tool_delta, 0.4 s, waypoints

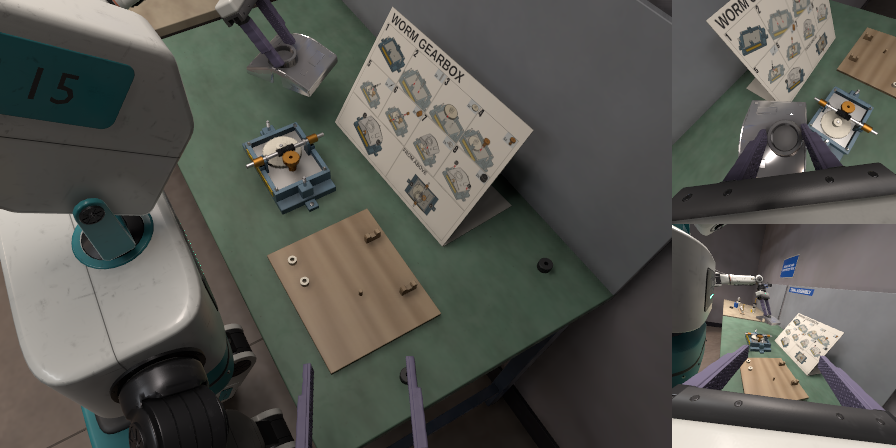R 19 702 215, -1 12 99, 99 -14 2, 128. L -130 753 940, 51 85 -15, -29 1 -96, 63. Base. Camera 936, -2 84 54, 100 2 0

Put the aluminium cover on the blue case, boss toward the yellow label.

R500500500 L525658513469501548490 B500500500
